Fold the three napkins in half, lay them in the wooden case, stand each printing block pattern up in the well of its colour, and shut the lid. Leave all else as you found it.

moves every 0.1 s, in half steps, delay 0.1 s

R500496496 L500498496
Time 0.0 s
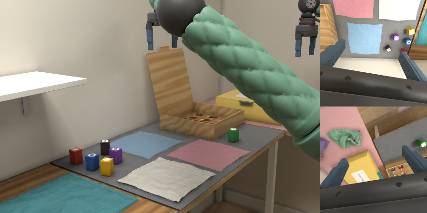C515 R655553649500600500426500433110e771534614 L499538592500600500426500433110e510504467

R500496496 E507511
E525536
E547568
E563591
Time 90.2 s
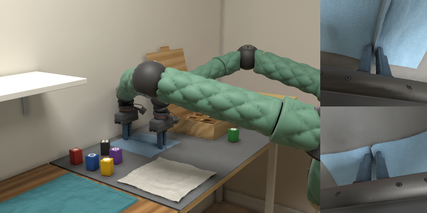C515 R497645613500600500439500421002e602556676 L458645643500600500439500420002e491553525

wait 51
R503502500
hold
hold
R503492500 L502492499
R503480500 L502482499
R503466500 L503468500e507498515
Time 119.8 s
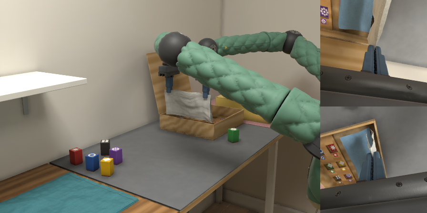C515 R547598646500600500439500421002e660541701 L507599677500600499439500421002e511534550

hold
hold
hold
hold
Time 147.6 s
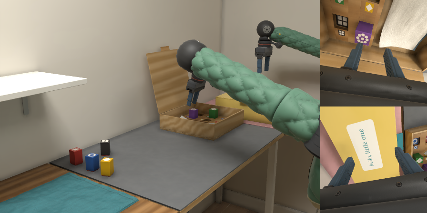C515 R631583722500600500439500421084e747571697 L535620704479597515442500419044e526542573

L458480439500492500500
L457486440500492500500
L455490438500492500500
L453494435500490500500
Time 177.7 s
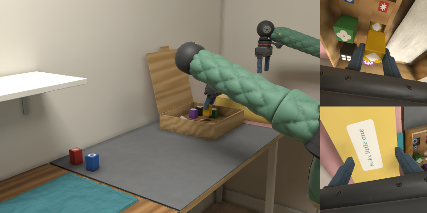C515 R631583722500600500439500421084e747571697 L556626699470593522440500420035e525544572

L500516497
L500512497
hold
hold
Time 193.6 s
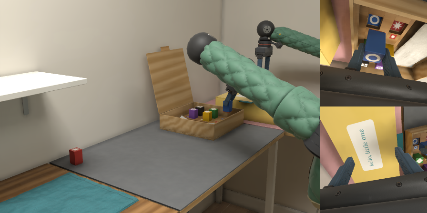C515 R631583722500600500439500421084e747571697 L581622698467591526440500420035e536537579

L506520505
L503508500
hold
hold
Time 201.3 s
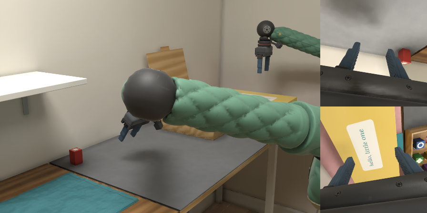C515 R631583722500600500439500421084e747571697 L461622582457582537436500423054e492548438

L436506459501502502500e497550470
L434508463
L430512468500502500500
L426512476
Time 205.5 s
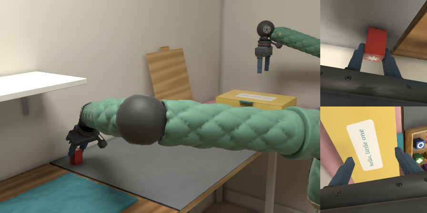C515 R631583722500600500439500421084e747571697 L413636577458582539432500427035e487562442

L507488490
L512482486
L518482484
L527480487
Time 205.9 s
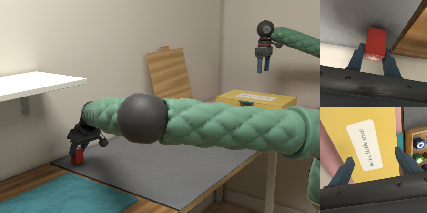C515 R631583722500600500439500421084e747571697 L415634575458582539432500427035e487561440

L538480491500498500500
L554478499
L570480506500498500500
L581480514500496500500e502482506
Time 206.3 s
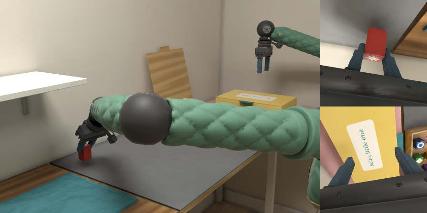C515 R631583722500600500439500421084e747571697 L424630575457582539433500426035e489560436

L586480517
L585478523500496500500
L582480525
L579480530
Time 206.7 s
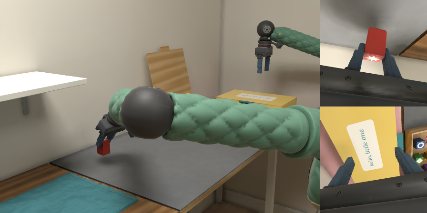C515 R631583722500600500439500421084e747571697 L442626579456582537435500424035e490556436

L577480534500498497500e493476540
L579480538e492472549
L581480544500498500500e491474554
L585478548e490476563
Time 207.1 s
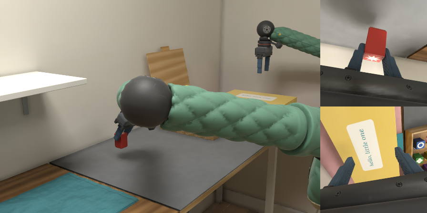C515 R631583722500600500439500421084e747571697 L458623587456582537436500423035e489552441

L586478553500498500500e491474570
L585478556e491472577
L589480557500498500500e493470583
L589478560e495470589
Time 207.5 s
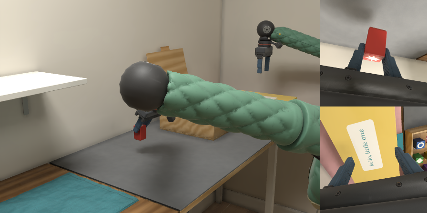C515 R631583722500600500439500421084e747571697 L476619598455582536437500422035e488546454

L590478565e499472597
L591480566502498499500e502472604
L588484566e505474605
L585482566e509474604
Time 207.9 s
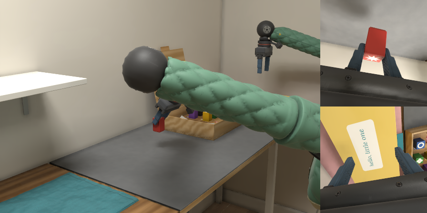C515 R631583722500600500439500421084e747571697 L495615612455582535438500421035e488539472

L584484567500500500500
L584486567
L581488566
L577492564e523486606
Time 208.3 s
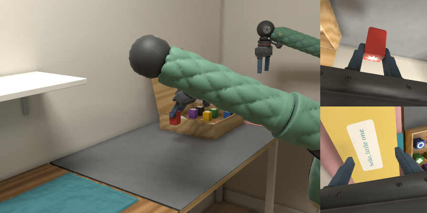C515 R631583722500600500439500421084e747571697 L513612627455582535439500421035e491533492

L572494561
L572494561502498499500
L571496564
L570498565
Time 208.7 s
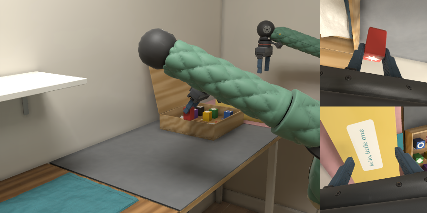C515 R631583722500600500439500421084e747571697 L528612641455582535440500420035e496530512

L571500566e539498601
L572500568
L571498566
L571502566
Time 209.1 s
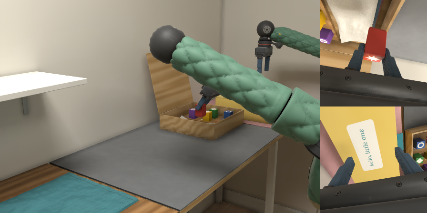C515 R631583722500600500439500421084e747571697 L543612656455582535440500420035e504528531

L568504566
L564504564
L561502559
L553504553501500502500
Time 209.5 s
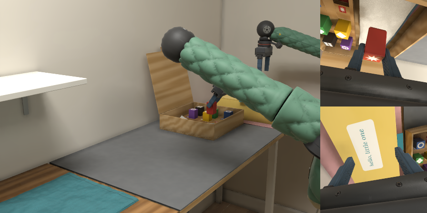C515 R631583723500600500439500421084e747571697 L557614670455582535440500420035e513530549

L549506548e545516569
L543506543e541516560
L535506536e533518550
L529514531
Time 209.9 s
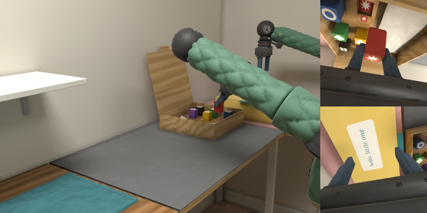C515 R631583722500600500439500421084e747571697 L568616681454582535440500420035e523532563

L522520526
L519528518
L513530513
L508532504
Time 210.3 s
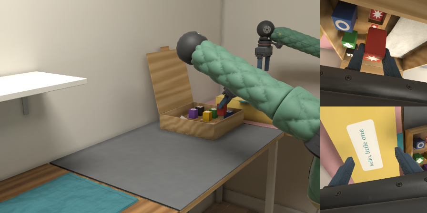C515 R631583722500600500439500421084e747571697 L571621686454582535440500420035e526535568

L503530500
L500524497
L500518497
L499510496
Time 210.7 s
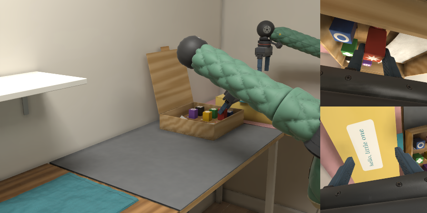C515 R631583722500600500439500421084e747571697 L572627687454582535440500420035e526539571

hold
hold
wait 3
L500494497
hold
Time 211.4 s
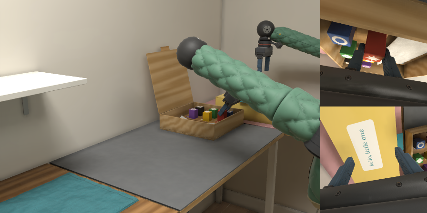C515 R631583722500600500439500421084e747571697 L572629687454582535440500420035e526540571

hold
hold
L502500496
L502504496
L500506497
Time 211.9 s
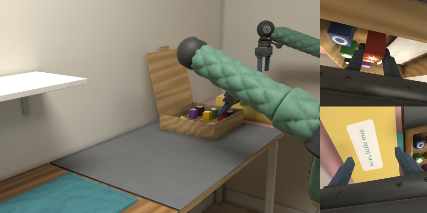C515 R631583722500600500439500421084e747571697 L572629686454582535440500420035e526539571

L500508497
L500508497
L500508497
L500506497
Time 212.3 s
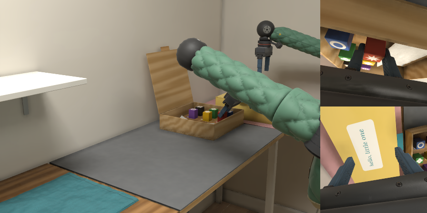C515 R631583722500600500439500421084e747571697 L572632686454582535440500420035e526541572

L500506497
L500504497
L500504497
L500502497
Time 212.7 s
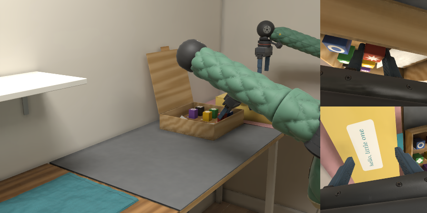C515 R631583722500600500439500421084e747571697 L572633686454582535440500420035e526542572

L500502497
hold
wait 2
L500496497500500500510
L500496497500500500506
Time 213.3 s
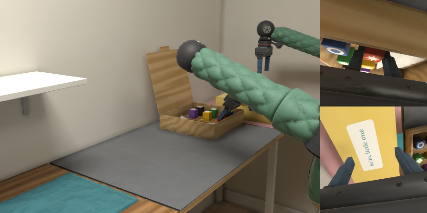C515 R631583722500600500439500421084e747571697 L572634686454582535440500420035e526542572

hold
hold
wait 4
R494490495 L502482496
R485486494501500502500 L504464495
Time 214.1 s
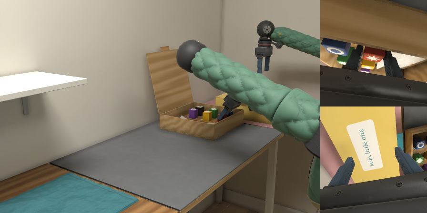C515 R631583722500600500439500421084e746570698 L572634686454582535440500420041e526542572

R475478494502500503500 L504450495
R470474493504500505500 L505448494
R464468492505500506500 L501454489
R458462492505500506500 L496458485499500498500
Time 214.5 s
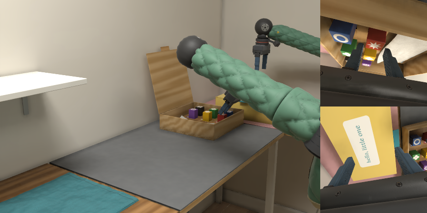C515 R626579722498600502439500421084e743568699 L573626686454582535440500420041e526538570

R448454492505500506500 L490460477
R440446491506500508500 L486462468498500497500
R434442493506500508500e446458511 L480466460496500495500
R430436491507500510500 L478466454496500495500
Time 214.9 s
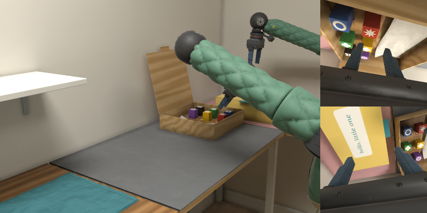C515 R614569721492600506439500421084e732560701 L570617680456583534439500420041e522533563

R427438490509500508500 L474468449496500495500
R424440490509500508500 L473470445496500495500
R423444491506500508500 L470474445496500495500e472492456
R423450491506500508500 L469476443496500495500
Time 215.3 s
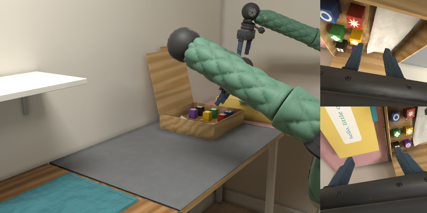C515 R601559720487599510439500421084e723553703 L566612672458585532439500421041e517530555

R421456490506500508500e434464503 L470478438496500495500
R420460488507500510500e433464501 L468480432496500495500
R418460485507500510500e430466501 L462480421495500494500
R414462483507500510500e424470500 L456480413495500494500
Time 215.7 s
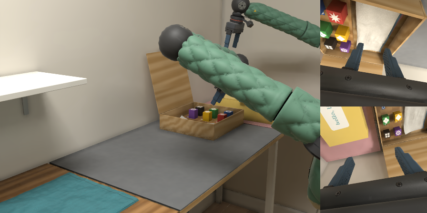C515 R584550718482597514439500421084e710544703 L559608659461587530439500421041e510528542

R411464483507500510500e423472498 L453484405495500494500
R409464484507500510500e421472495 L451484399494500495500
R411466485507500510500 L448484396494500495500
R409470487506500508500 L448486396496500495500
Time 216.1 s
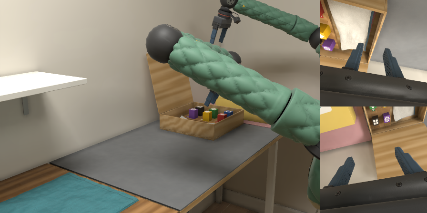C515 R565543715476595519439500421084e696537702 L549605640465590527439500421041e501527522

R413474488506500508500 L451488399496500495500e467516397
R413478491506500508500 L450488402496498495500e474514397
R420482494506500508500 L453490410496498495500e478518406
R423488498506500508500 L458490416496500495500e482522411
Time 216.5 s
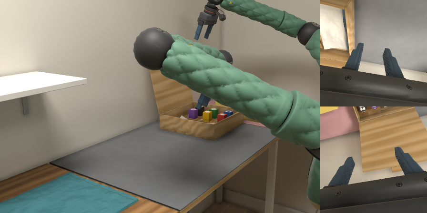C515 R546538713471593523439500421084e680532700 L538602619468592525439500421041e494529498

R425492504505500506500 L459492423e485522415
R423498508505500506500 L460494425496500498500
R420502511505500506500 L461494426
R421504512504500505500 L462494428498500497500
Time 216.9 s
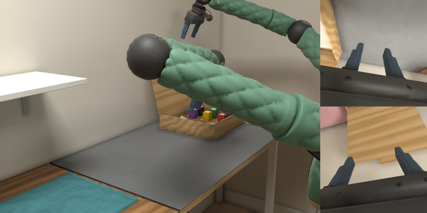C515 R527537715466590526439500421084e663530696 L528601601471593522439500421041e490533473

R424506513504500505500e421502482 L462494431498500497500e496526422
R434506513504500505500 L467494440e500520434
R449504512504498505500 L476494453
R463504511 L484496467
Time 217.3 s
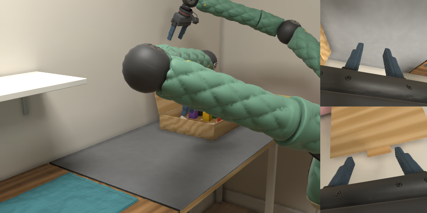C515 R513538718464589528439500421084e654529694 L521601589473594522439500421041e490536460

R480502507 L492496483
hold
L503496500499500498500
hold
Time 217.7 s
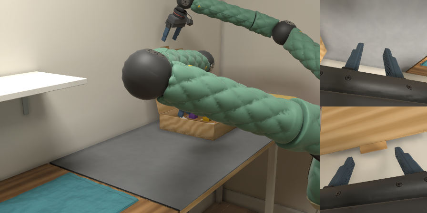C515 R508540719463589528440500420084e649530693 L518600584473594521439500421041e491538454

hold
L502498499
hold
L503498500
R504498499
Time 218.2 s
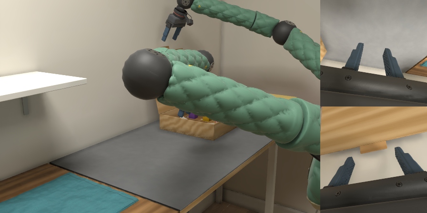C515 R508540719463588528440500420084e649530693 L518600584473594521439500421041e491538454

L503498500
hold
hold
R495510504
R487524510
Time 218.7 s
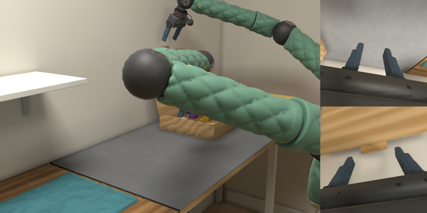C515 R508540719463588528440500420084e649530693 L518600584473594521439500421041e491538455

R483534513
R484534512
R487530510
R492524509
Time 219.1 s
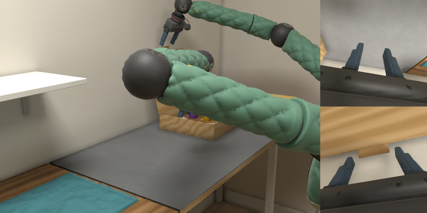C515 R505546722463589528440500420084e646533693 L518601585473594521439500421041e491538455

R495518506
R495514504
R498506501
hold
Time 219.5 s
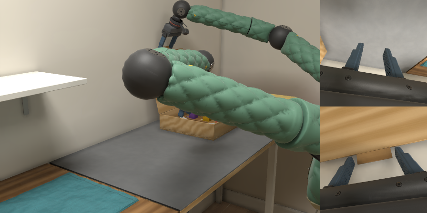C515 R503551724463588528440500420084e645535694 L518600584473594521439500421041e491538455

hold
hold
R502496499501500502495
R502498499
R502498499500500500495
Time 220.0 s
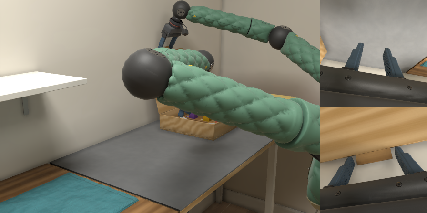C515 R502551724462588529440500420079e645536694 L518600584473594521439500421041e491538455

R503498498500500500495
hold
R502496499500500500495
R502496499
